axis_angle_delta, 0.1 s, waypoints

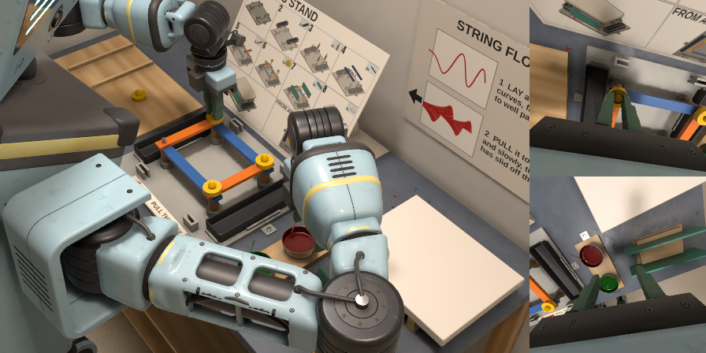R 391 -317 147, 0 0 -100, -33 -94 0, 62. L 531 78 95, 2 0 -100, -13 -99 0, 15. Base. Camera -193 -803 995, 51 51 -69, 71 -71 -1

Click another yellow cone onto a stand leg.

right position: 0.2 0.0 0.0; rotation: -0.14 0.99 0.04 0.1
left position: -0.1 0.1 -0.4; rotation: 0.54 0.49 -0.69 0.7; gripper: 0.8
base: 0.0 0.0 0.0
